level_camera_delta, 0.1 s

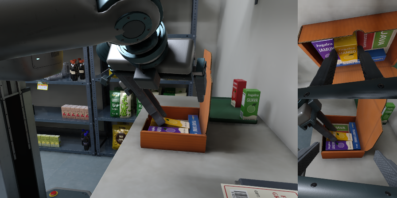R 42 117 453, 27 58 77, 94 0 -33, 128. L 39 246 631, 58 81 -9, 15 0 99, 47. Base. Camera 1166, 0 28 96, 100 0 0

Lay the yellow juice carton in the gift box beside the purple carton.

R500500500 L501500499500500500515 B500500500
